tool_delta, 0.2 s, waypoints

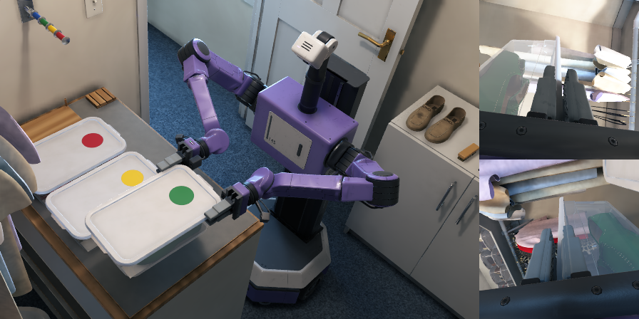R -104 1147 1036, -75 -1 -67, -1 100 0, 13. L 44 1147 871, -74 0 -67, 0 -100 0, 13. Base. Camera 2204, 8 72 69, 99 -11 0

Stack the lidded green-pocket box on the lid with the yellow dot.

R548474504503498501487 L451526501498501500487 B500500500
